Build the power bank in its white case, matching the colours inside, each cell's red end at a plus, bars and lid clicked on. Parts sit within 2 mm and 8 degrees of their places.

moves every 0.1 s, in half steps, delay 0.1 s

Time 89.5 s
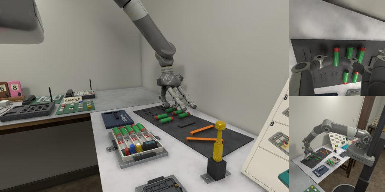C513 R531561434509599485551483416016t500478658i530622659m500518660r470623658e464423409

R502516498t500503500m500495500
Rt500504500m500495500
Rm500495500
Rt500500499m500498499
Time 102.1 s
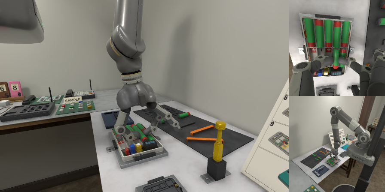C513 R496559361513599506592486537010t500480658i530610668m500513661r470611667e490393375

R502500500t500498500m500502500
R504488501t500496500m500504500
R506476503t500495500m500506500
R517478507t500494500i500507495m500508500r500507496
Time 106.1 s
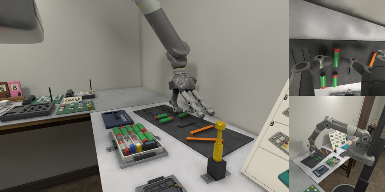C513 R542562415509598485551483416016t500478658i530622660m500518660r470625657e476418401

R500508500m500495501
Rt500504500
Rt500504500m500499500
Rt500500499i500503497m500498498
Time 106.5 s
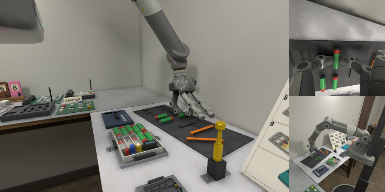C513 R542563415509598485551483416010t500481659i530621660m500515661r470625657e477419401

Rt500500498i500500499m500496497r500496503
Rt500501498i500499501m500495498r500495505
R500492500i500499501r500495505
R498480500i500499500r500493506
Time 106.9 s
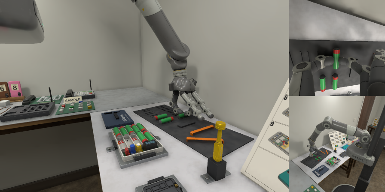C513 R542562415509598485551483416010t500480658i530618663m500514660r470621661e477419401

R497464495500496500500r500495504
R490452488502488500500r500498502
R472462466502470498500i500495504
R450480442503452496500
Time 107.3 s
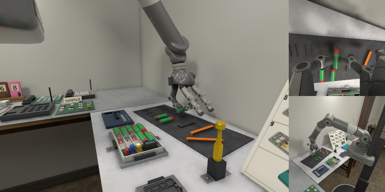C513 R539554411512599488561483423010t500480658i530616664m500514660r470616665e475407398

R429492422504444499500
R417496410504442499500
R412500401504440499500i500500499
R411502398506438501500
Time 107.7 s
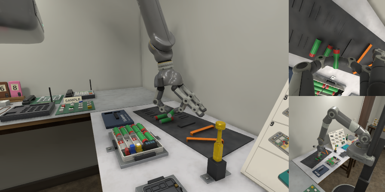C513 R524553395517598496586483452010t500480658i530611668m500514660r470617664e477394389

R409500398506438503500i500500499
R409500398506438503500i500499501r500499500e546480427
R412502403506438503500e542494438
R417502410506440503500i500499501r500498501e540506446
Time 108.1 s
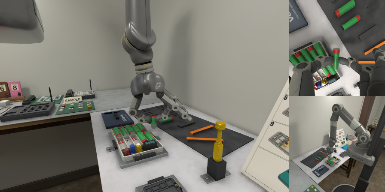C513 R501553370515598510599485504010t500480658i530611667m500514660r470615665e489386369

R438506430506448503500r500495503e538514456
R458510452503458505500e532520469
R478514474501476504500e521520486
R493516493500492502500e513520498
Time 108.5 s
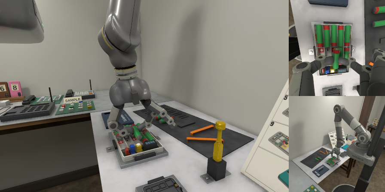C513 R490555359508598517593486535010t500480658i530610668m500514660r470611667e495390363

R500512498e508512501
Re502504500
R500500500500500500500
R500500500
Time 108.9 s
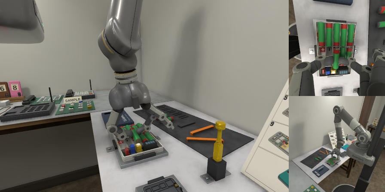C513 R490556359508598517593486535010t500480658i530610668m500514660r470611667e496392363

hold
R502504500
R502508498
R502508498494500497500
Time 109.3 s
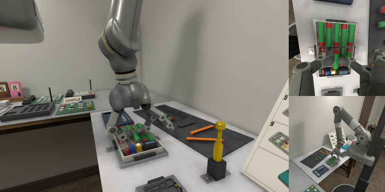C513 R491557359508598517593486535010t500480658i530610668m500514660r470611667e497393363

R502506500491500494500
R500506502487500494500
R498506502485500493500
R500504502489500496500
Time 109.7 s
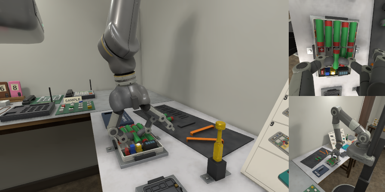C513 R491559359512599508592486537010t500480658i530610668m500514660r470611667e491394375

hold
hold
Rt500502499m500497498
R502502500t500501500m500499500
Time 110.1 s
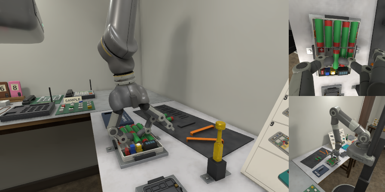C513 R491559359513599506592486537010t500480658i530610668m500514660r470611667e489395377

Rt500499500m500501500
R502500500t500498500m500502500
R502488500t500496500m500504500
R506476503t500495500m500506501
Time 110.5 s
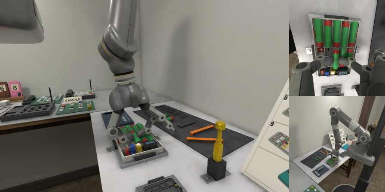C513 R491558359513599506592486537014t500478658i530610668m500515660r470611667e489393377

R517476507t500495499i500506496m500508500r500506496
R526484511t500498500i500510493m500506500r500510493
R523496510i500511492r500510493
R513506506t500501500i500508493m500501500r500508494
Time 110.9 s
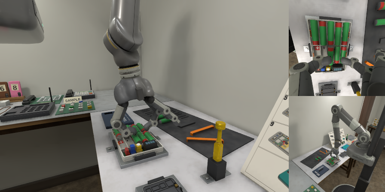C513 R496555361513599506592486537025t500474658i530619662m500522660r470619662e488389373

R504512503i500505496r500505496
R500518500i500503497
R500522500r500501499
R502522500i500501499r500501499
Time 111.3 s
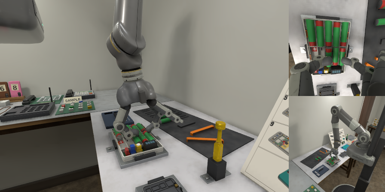C513 R496558361512599506592486537023t500477656i530624658m500523660r470624658e489392375

R502516500
Rt500497505
Rt500496506
Rt500495506
R504508501t500494507
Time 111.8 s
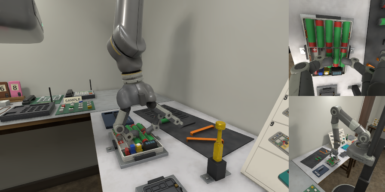C513 R496558361512599505592487537021t500478655i530625657m500523660r470624657e490393374

R504500501t500493507
R504490503500502498500t500493507
R504480513500516498500
R511472530501532496500
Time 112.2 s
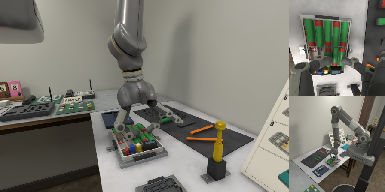C513 R496557362512599505593487535026t500474660i530625657m500523660r470624657e488389374

R525480564499558496500t500501499
R537492598498580498500t500503497
R542500624500588498500
R546500637500590498500t500502498
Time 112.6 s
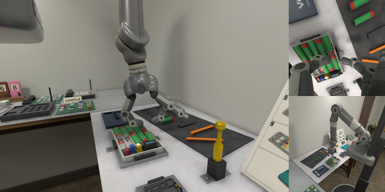C513 R503553378515599498598485486026t500473660i530625657m500523660r470625657e477388384

R546500637498590498500
R542502626498586498500t500501499e414560592
R531514595498572498500e443566567
R522526557498554498500
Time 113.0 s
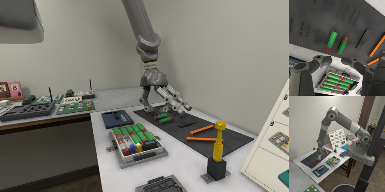C513 R513554407511599488567484427024t500475658i530625657m500523660r470625657e460400403

R512528525500530498500
R503524507500510498500
R500514498
R500504498
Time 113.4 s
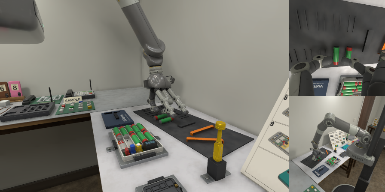C513 R515559412509598485550482415024t500475658i530625657m500523660r470625657e459407407

hold
hold
R500506498t500504500m500496500
R500512498t500505500m500495500
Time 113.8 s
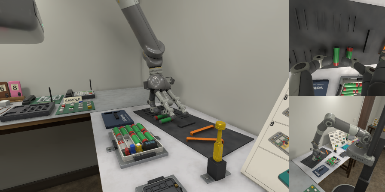C513 R515560412509598485551483416024t500475658i530625657m500523660r470625657e459408407

R500514498m500495500
R500514498t500504500m500495500
Rt500503500m500495500
R502502498t500503500m500495500
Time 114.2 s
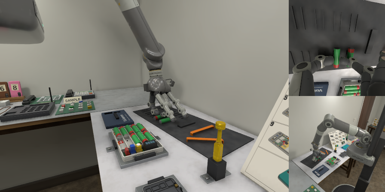C513 R515563411509598485551482416013t500480658i530625657m500516660r470625657e460410407

Rt500504500m500495500
R500500500t500500499i500499501m500498499r500499501
Rt500501498i500494505m500497498r500496504
R500500500i500493506m500497497r500494505
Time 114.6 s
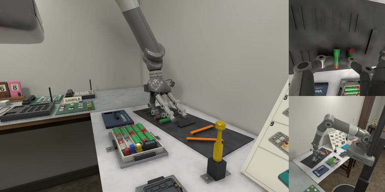C513 R515563411509598485551483416010t500481659i530624657m500515661r470624657e460410407

R500492500i500492506
R500480498i500493506r500497503
R497464493500494500500i500493505m500498499
R492454486500484502500
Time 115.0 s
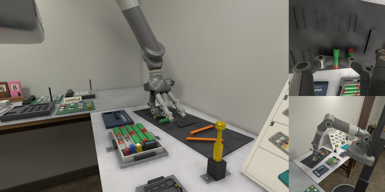C513 R515560411509598485551483416011t500480658i530616665m500514660r470616664e459406406

R479462462499462504500i500499500r500500499
R464480430497440506500t500502499i500499500m500497499r500499501
R451494404495430505500r500497502
R439500387495428505500r500495503
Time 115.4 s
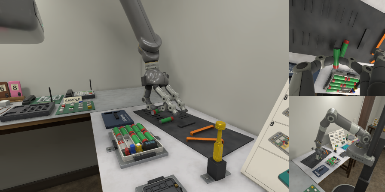C513 R510553403511599487573483434011t500480658i530612667m500514660r470617664e462396400

R434500380495426505500i500499501r500498501
R435500378493426505500r500497502
R436500383493426505500
R442500394493428503500
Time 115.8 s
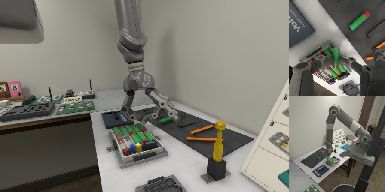C513 R496553376514598490598484486010t500480658i530611668m500514660r470613666e470388390

R454504418494438501500e506522513
R469510448496452501500e497532526
R486516475496472501500e500530522
R498516491
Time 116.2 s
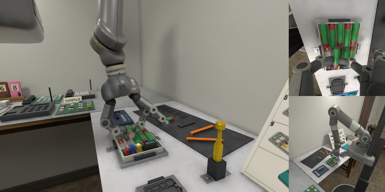C513 R485555358517598494592486537010t500480658i530610668m500514660r470611668e473393392

hold
R500502500500500500500
hold
hold
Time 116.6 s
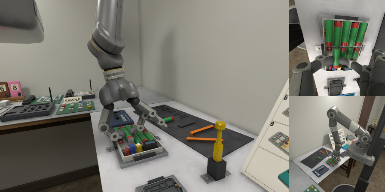C513 R485556357517598494591486539010t500480658i530610668m500514660r470611668e473394392

R502504498502500500500
R504508499504500501500
R502508498508500503500
R502506500511500504500
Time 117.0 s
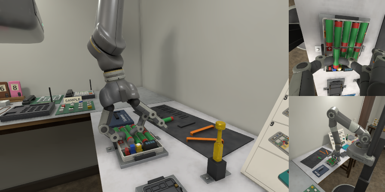C513 R485558357516599496591486539010t500480658i530610668m500514660r470611668e477396390

R500506498513500504500
R500506498515500507500
hold
R502502500504500501500
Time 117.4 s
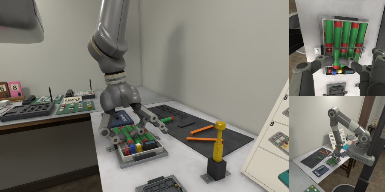C513 R486559357513599506592486537010t500480658i530610668m500514660r470611668e487396381

R500500500502500500500
R500500500
hold
hold
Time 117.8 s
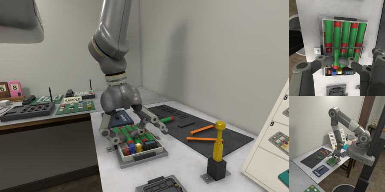C513 R486559357512599507592486537010t500480658i530610668m500514660r470611668e488396381

Rt500501500m500499500
R502502500t500499500m500501500
Rt500498500m500502500
R502500500t500496500m500504500
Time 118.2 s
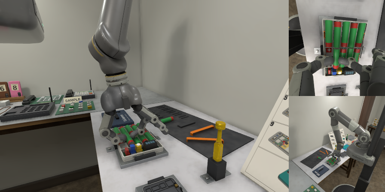C513 R486559357512599507592486537011t500480658i530610668m500514660r470611668e488396380

R502488500t500495500m500506500
R506476503t500495500i500507495m500509501r500507495
R517476507498500500500t500498500i500511492m500506500r500510492
R528486511i500511491m500503500r500511492
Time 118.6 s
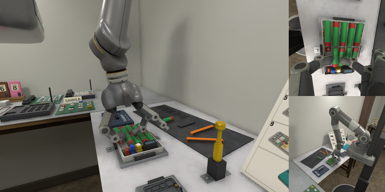C513 R487556358512599507592486537023t500475658i530613666m500521660r470614666e486391378

R523496510498500500500i500508494r500508494
R511504504i500505496
R504512501r500502498
R502520500
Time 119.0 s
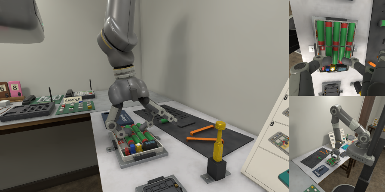C513 R491555359513599505592486537024t500475658i530624657m500523660r470623658e486391378

R502522500i500501499r500502498
R500522500i500502498r500504497
R502516502
Rt500497504r500502498
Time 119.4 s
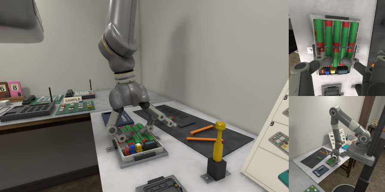C513 R491558359512599505592487537021t500478654i530623659m500523660r470624658e488394379

Rt500496505i500503497
Rt500495506
hold
R504500503t500494507
R506490503503502496500t500493507
